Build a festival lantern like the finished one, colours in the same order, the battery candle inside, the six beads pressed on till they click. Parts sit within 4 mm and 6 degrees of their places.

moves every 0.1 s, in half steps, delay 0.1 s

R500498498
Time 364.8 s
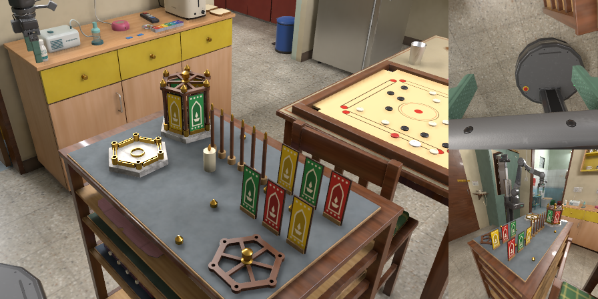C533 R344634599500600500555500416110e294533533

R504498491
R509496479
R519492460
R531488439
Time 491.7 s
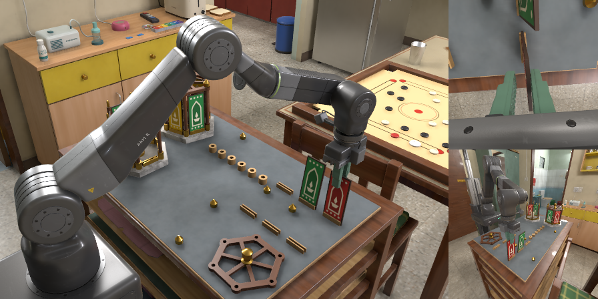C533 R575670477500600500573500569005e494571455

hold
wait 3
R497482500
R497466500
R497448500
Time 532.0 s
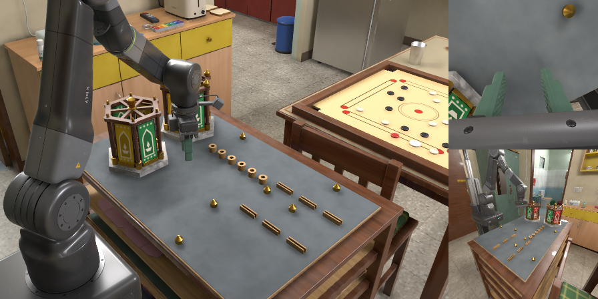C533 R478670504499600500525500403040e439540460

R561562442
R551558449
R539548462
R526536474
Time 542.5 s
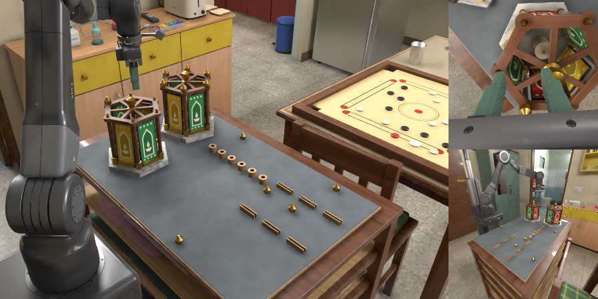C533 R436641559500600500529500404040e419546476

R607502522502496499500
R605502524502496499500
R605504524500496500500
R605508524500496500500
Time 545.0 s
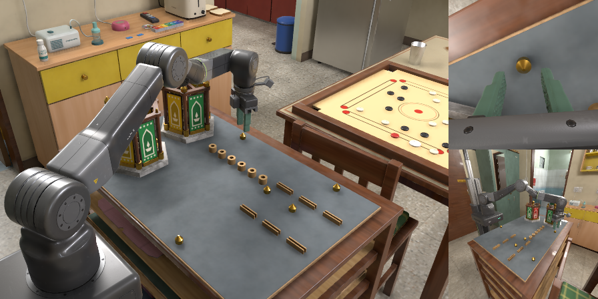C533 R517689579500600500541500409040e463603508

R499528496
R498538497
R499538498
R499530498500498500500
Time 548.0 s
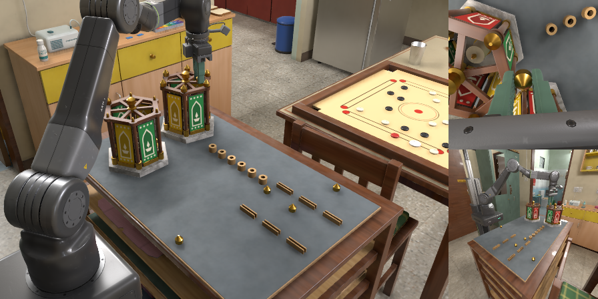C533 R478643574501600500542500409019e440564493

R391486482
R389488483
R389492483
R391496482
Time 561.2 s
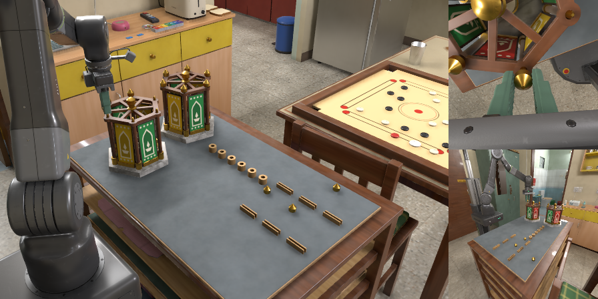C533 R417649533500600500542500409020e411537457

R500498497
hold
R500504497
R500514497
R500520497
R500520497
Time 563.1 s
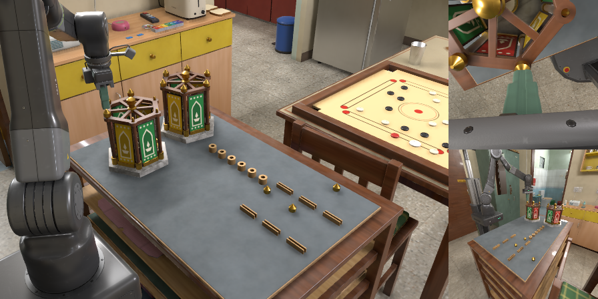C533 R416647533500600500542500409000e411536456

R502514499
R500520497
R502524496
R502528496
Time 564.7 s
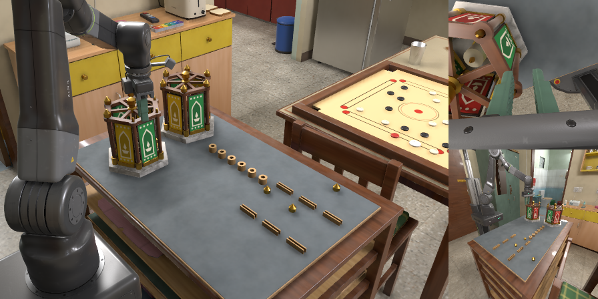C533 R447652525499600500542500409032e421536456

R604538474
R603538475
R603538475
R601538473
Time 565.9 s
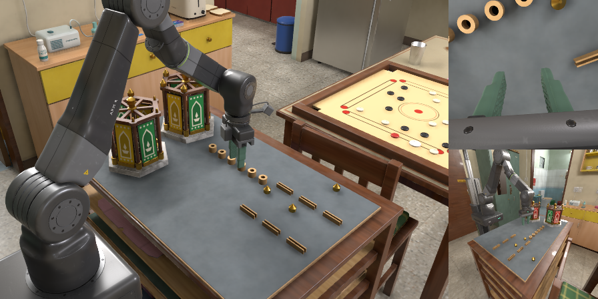C533 R513678510500600500542500409040e459553470

R583538480
R568534482
R547528485
R529522492
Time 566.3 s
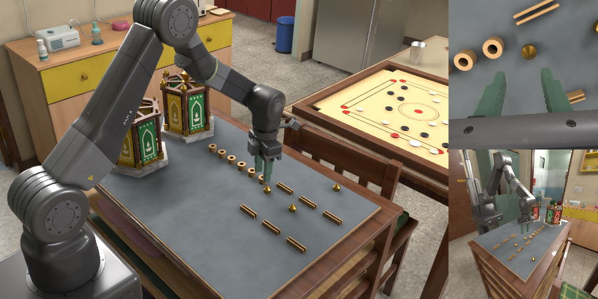C533 R530687506500600500542500409040e472562472

R513512497
hold
hold
hold
hold
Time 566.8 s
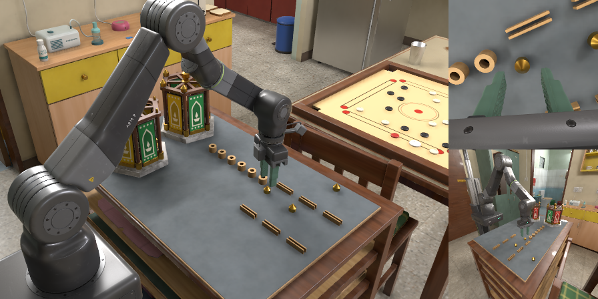C533 R533689505500600500542500409040e476565472

hold
R497498500
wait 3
R497510500
R497522500
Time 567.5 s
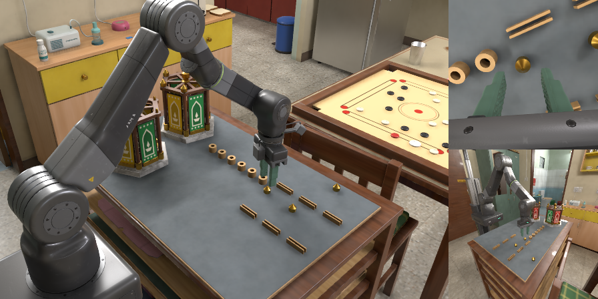C533 R533689505500600500542500409040e475565473

R499534498
R499540498
R499538498
R499526498
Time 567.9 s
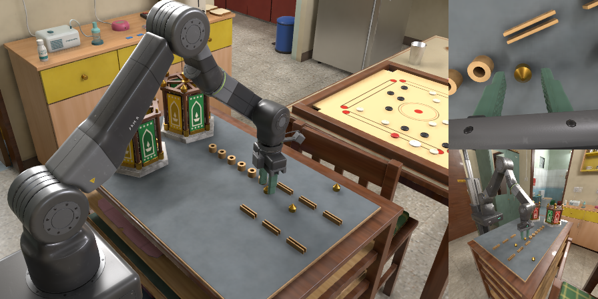C533 R533697505500600500542500409040e478569475

R499512498
hold
hold
R498498501500500500460
hold
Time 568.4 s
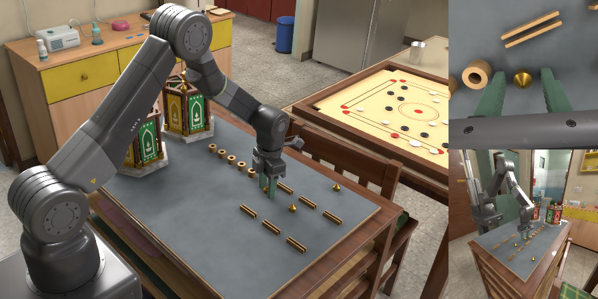C533 R533700505500600500542500409040e479571476

hold
hold
hold
hold
R499490498
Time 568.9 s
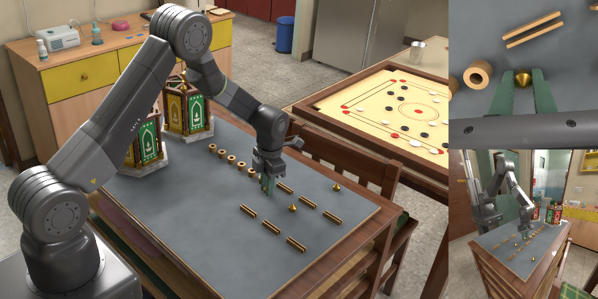C533 R533700506500600500542500409019e479571476

R499476498
R483460508
R456448525
R433440541
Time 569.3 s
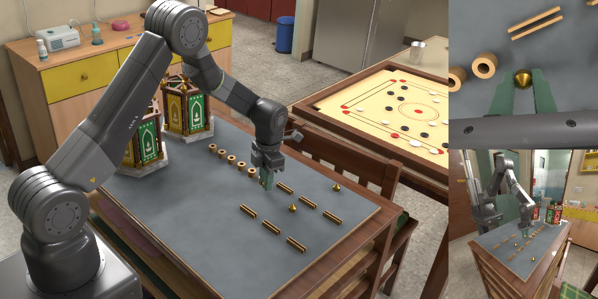C533 R530694507500600500542500409019e477568475

R420442548
R417444550
R416446552
R414448553
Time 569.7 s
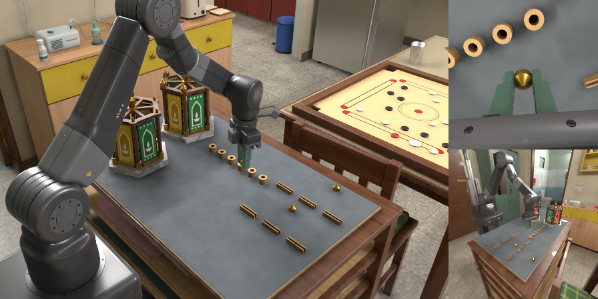C533 R514682517501600500542499409019e463559476

R414450553
R414450553
R417450553
R416450552
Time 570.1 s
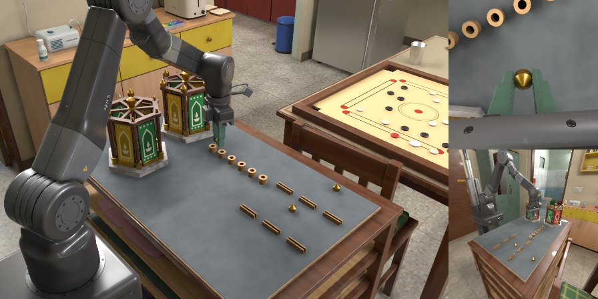C533 R495671529501600500542499409019e450553476

R414450553
R414452553
R414452553
R414454553
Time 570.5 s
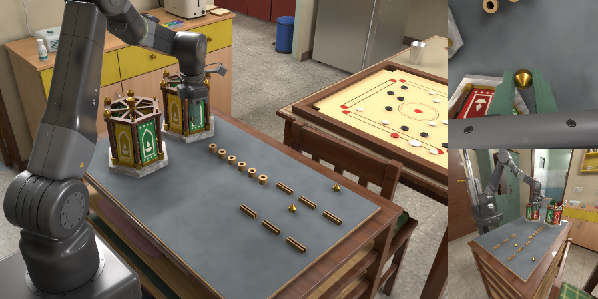C533 R477660541501600500542499409019e439549476

R414454553
R416456552
R416458552
R425464544
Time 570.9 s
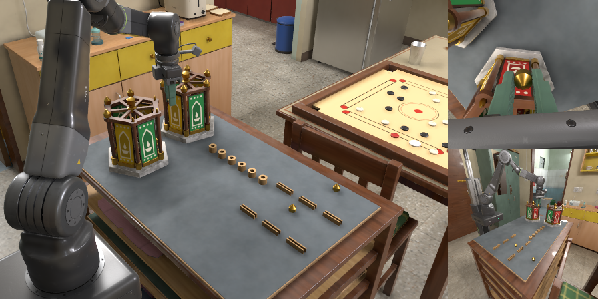C533 R458651553501600500542499409019e429548477

R441474534
R461490521
R479508512
R491514505
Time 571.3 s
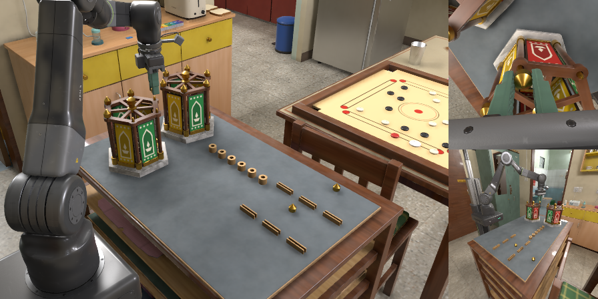C533 R447647560500600500542499409019e423549479

R497508500
hold
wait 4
R502498496
hold
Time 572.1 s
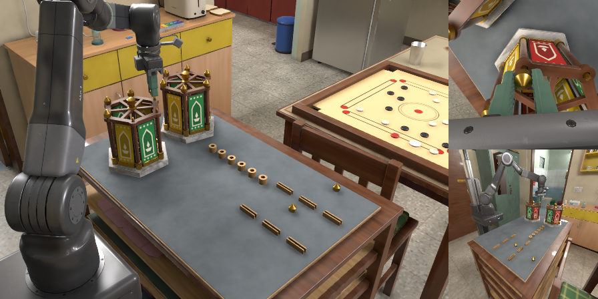C533 R446649561500600500542500409019e423550481

hold
hold
R501508494
R501516494
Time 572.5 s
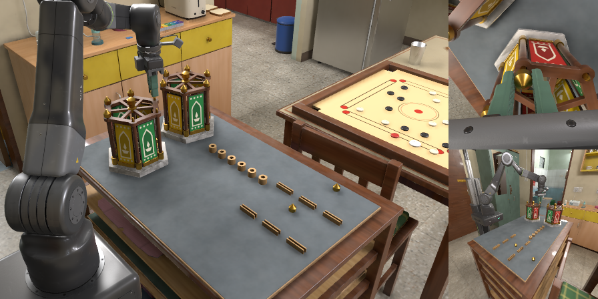C533 R446649561500600500542500409019e423550481

R500520497
R500516497501500502510
R500510497
hold
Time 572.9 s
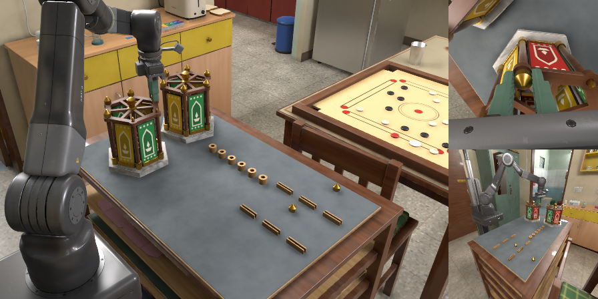C533 R446653560500600500542500409019e423551482

hold
hold
hold
R500492497
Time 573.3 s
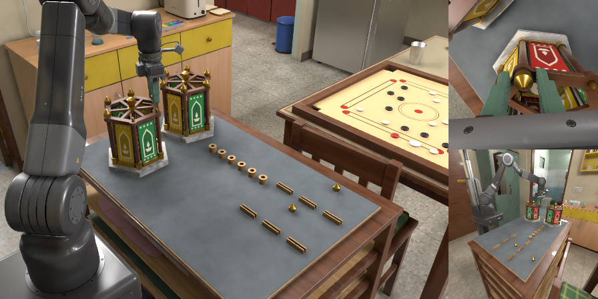C533 R446654560499600500542500409029e423551482

R500470497
R500448497
R500458497
hold
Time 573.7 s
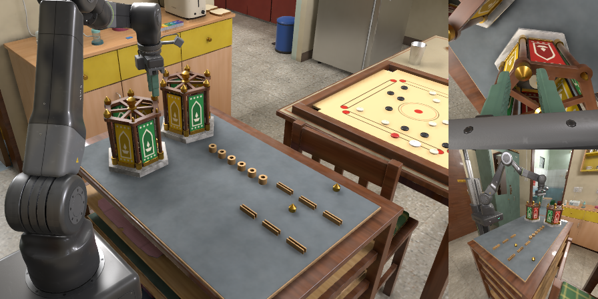C533 R447647561500600500542500409029e423550480

hold
R500500497500500500471
hold
hold
hold
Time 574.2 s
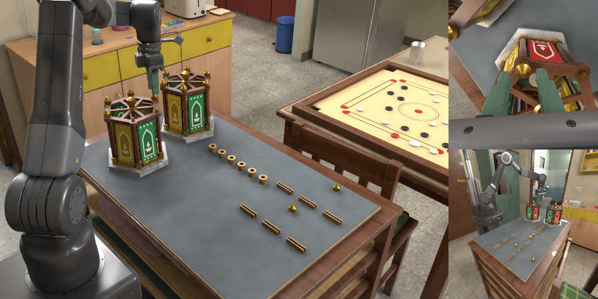C533 R447647560499600500542500409029e423549479

hold
hold
hold
R500508497
R500518497
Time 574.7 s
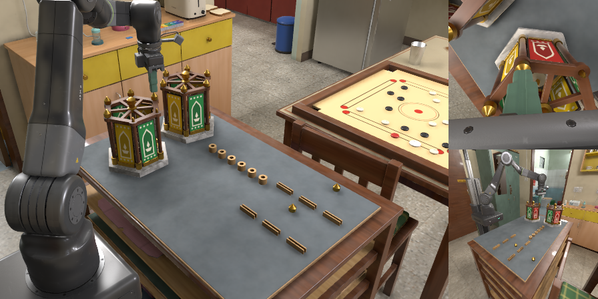C533 R447647560499600500542500409000e423549479

R500522497
R499524496
R499526496
hold
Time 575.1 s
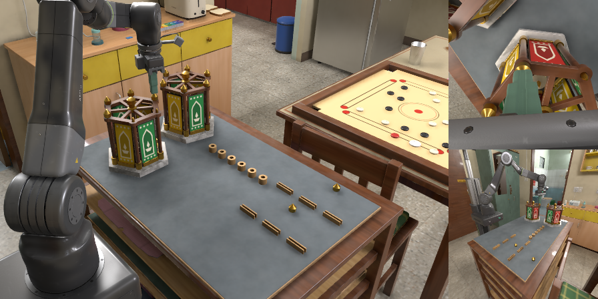C533 R447648561500600501542501409000e423549480

hold
R499524496497500500500
R499522496
R499510496
R503496495
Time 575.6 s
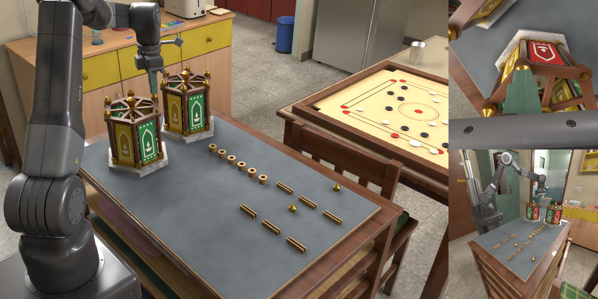C533 R447648561500600501542501409000e423550480

R519482482
R541472468
R563486450
R577510439500500500540
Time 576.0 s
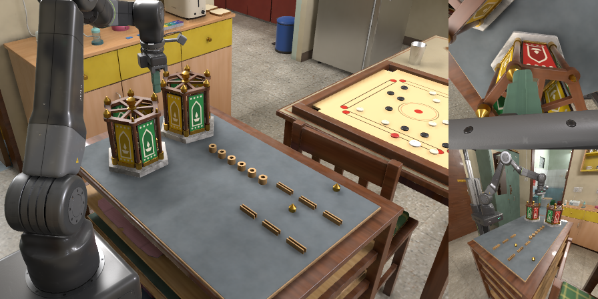C533 R451645557500600500542500409000e425548477

R583526437
R583530437
R583532437
R581532435
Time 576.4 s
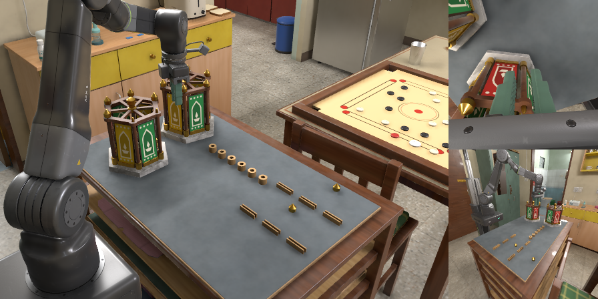C533 R468650545500600500542500409028e432546472

R581532435
R583532437
R581534438
R581536438
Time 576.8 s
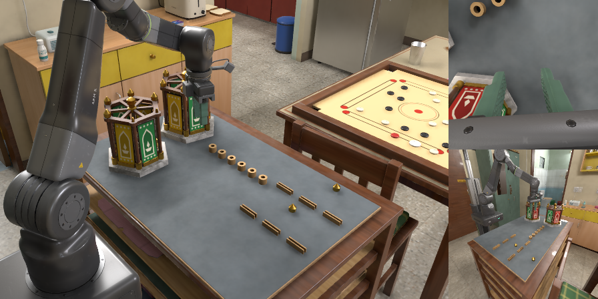C533 R484656533500600500542500409040e441546470

R581536438
R581534438
R580534439
R578536438
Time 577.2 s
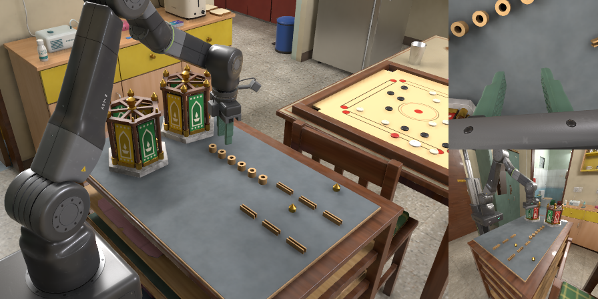C533 R504665519500600500542500409040e452549469

R581538438
R581536438
R580536439
R580538439
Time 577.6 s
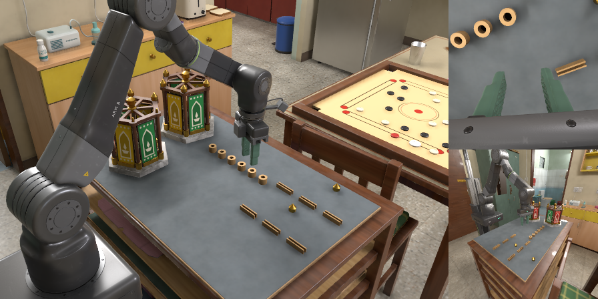C533 R522673506499600500542500409040e464553467

R578540441
R576540442
R570538447
R560534453
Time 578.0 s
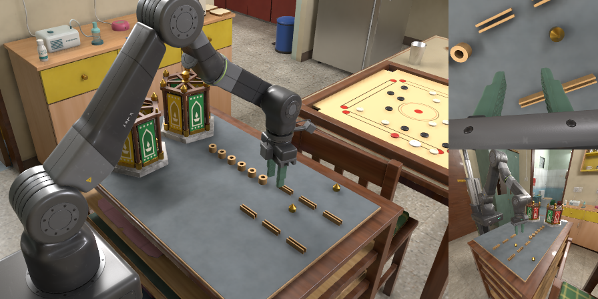C533 R539682493499600500542500409040e477561464

R541528468
R523520481
R509512493
hold
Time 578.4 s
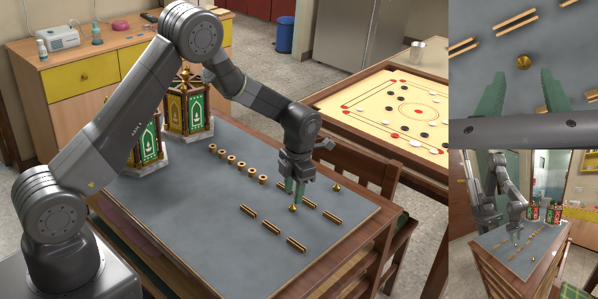C533 R549689485499600500542500409040e485567462

hold
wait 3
R496498501
hold
hold
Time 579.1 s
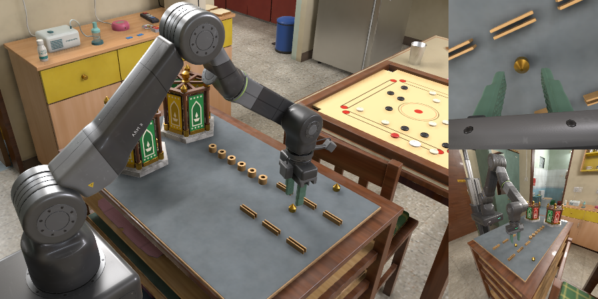C533 R549689485500600500542500409040e486567462

hold
R497510500
R498522501
R498534501
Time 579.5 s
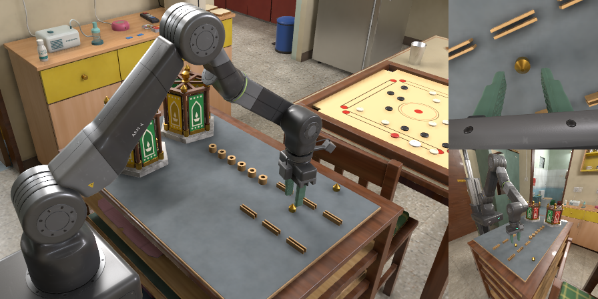C533 R549691485500600500542500409040e486567463

R498538501
R497534500
R497526500
R497514500
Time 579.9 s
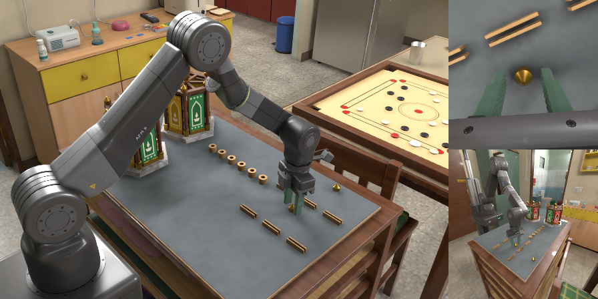C533 R549699486500600500542500409040e489572465

hold
hold
R499498498502500499460
hold
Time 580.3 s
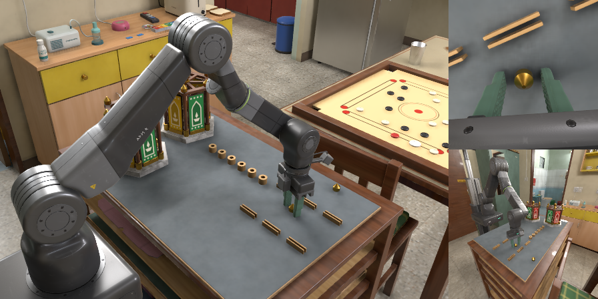C533 R549700486500600500542500409040e489573465

hold
hold
hold
hold
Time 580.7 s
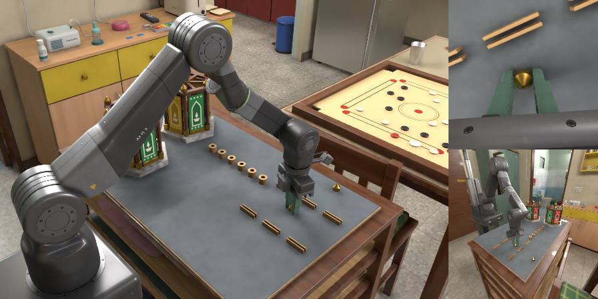C533 R549700486500600500542500409020e489573465

R497496500
R497484500
R494470502
R469458512
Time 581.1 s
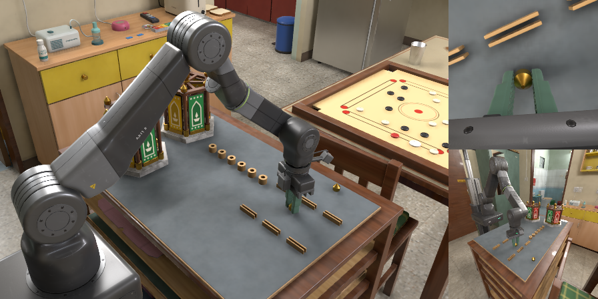C533 R549698486500600500542500409019e489572465

R439448520
R420446528
R412450531
R408452532
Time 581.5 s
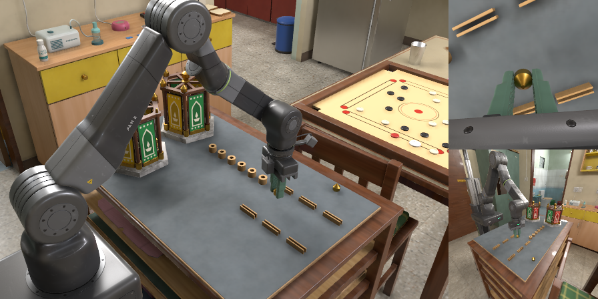C533 R536687491501600500542500409019e479562465

R408454532
R408456532
R406456533
R405456532
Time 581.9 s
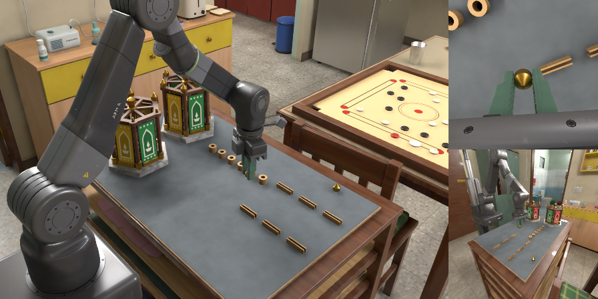C533 R516678498501600500542500409019e464552465

R407458531
R408460532
R406460533
R405458532
